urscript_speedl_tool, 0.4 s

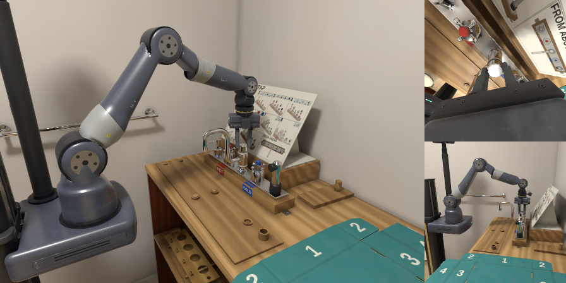R 117 352 950, 0 100 0, 100 0 8, 32. Base. Camera 510, 0 34 94, 100 1 0

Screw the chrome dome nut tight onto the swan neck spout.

speedl(in_tool([0.000, 0.000, 0.000, -0.01, 0.00, 2.00]), a=5)
rq_move(255)
set_base([0.000, 0.000, 0.000])
